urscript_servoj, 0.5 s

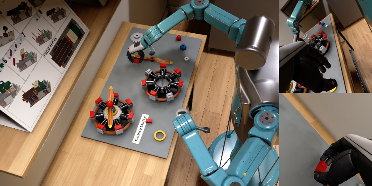R joints 104 52 -100 89 61 -58 57, 649 -315 58, 0 0 -100, 99 -15 0, 27, tips 16 25 124, 21 67 125, 4 67 125. L joints 86 58 -44 116 114 -89 -25, 418 203 214, 0 0 -100, -7 100 0, 28, tips 15 -25 125, 22 -68 126, 4 -68 126. Torso joints 211. Base. Camera 491 908 1427, 8 -59 -81, -100 -3 -7
servoj([1.8225, 0.8989, -1.7392, 1.5550, 1.0580, -1.0162, 0.9929]) # right
rq_move(184) # right
set_thumb([0.016, 0.025, 0.124]) # right
set_index([0.021, 0.067, 0.125]) # right
set_middle([0.004, 0.067, 0.125]) # right
servoj([1.5013, 1.0138, -0.7733, 2.0215, 1.9845, -1.5562, -0.4313]) # left
rq_move(180) # left
set_thumb([0.015, -0.025, 0.125]) # left
set_index([0.022, -0.068, 0.126]) # left
set_middle([0.004, -0.068, 0.126]) # left
set_torso([0.211])
set_base([0.000, 0.000, 0.0000])

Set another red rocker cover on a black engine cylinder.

servoj([1.8987, 0.9682, -1.6582, 1.7063, 1.5116, -0.9302, 0.1975]) # right
rq_move(223) # right
set_thumb([0.017, 0.043, 0.119]) # right
set_index([0.021, 0.057, 0.122]) # right
set_middle([0.004, 0.059, 0.122]) # right
servoj([1.4998, 1.0140, -0.7740, 2.0212, 1.9835, -1.5555, -0.4326]) # left
rq_move(179) # left
set_thumb([0.015, -0.025, 0.124]) # left
set_index([0.022, -0.069, 0.126]) # left
set_base([0.000, 0.000, 0.0002])
